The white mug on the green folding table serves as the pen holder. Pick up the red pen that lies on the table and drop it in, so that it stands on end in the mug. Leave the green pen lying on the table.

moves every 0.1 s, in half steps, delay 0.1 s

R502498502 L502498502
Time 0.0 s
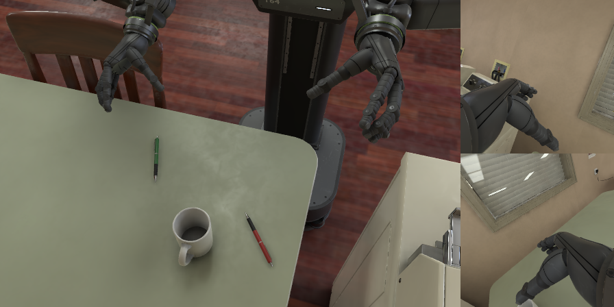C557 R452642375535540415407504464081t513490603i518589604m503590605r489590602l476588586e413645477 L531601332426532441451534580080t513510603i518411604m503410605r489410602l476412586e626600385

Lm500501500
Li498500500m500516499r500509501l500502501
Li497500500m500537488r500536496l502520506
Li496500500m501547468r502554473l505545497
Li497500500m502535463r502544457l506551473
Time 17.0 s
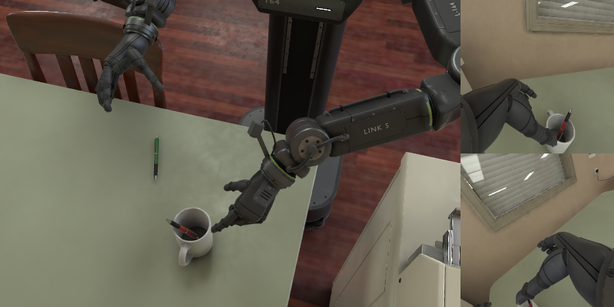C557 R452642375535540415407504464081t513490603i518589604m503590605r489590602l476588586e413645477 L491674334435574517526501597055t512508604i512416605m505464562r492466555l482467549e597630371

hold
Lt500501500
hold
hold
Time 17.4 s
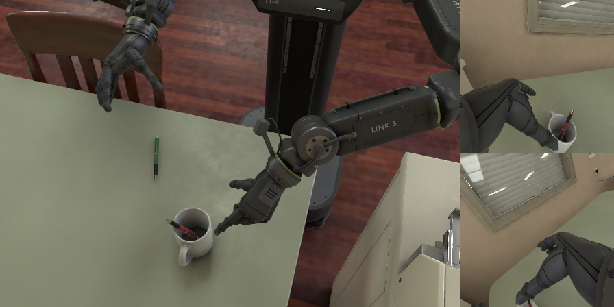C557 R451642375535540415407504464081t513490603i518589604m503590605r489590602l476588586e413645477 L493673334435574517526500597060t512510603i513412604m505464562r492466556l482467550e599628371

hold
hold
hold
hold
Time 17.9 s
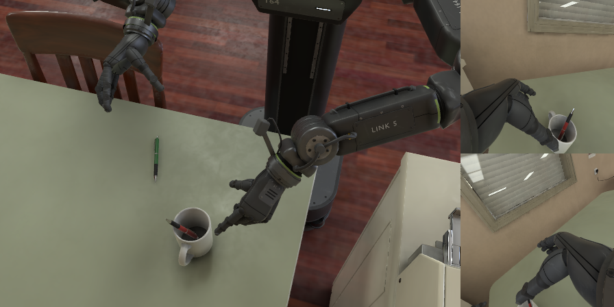C557 R451642375535540415407504464081t513490603i518589604m503590605r489590602l476588586e413645477 L493673334435574517526500597060t512511603i513412604m505464562r492466556l482467550e599628371

done
